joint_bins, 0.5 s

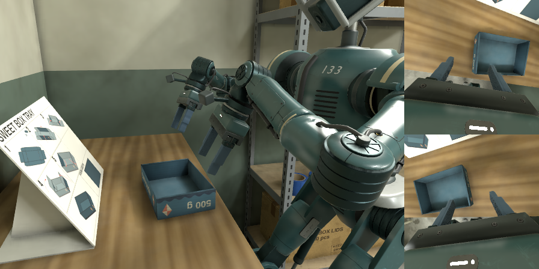R joints 52 68 -40 130 -108 88 52, 427 -258 161, 44 14 -89, 7 -99 -12, 80. L joints 77 29 -69 124 -118 99 84, 422 48 161, 43 -14 -89, -6 -99 12, 80. Torso joints 336. Base. Camera 618 655 410, -27 -92 -29, -96 28 0

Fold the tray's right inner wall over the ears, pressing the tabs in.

done
